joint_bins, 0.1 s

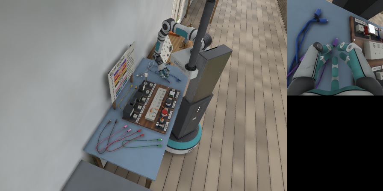R joints -14 84 87 2 55 -72, 329 76 850, -71 -14 -69, 2 98 -22, 27, tips 0 -22 147, 20 -7 147, 12 17 146, -13 17 147, -20 -7 147. Torso joints 954. Base. Camera -788 1059 2196, 55 -35 -76, -49 -87 4

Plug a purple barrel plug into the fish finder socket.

126 129 132 126 124 128 43 128 128 128 128 128 128 128 128 128 128 128 128 128 128 128 128 128 128 128
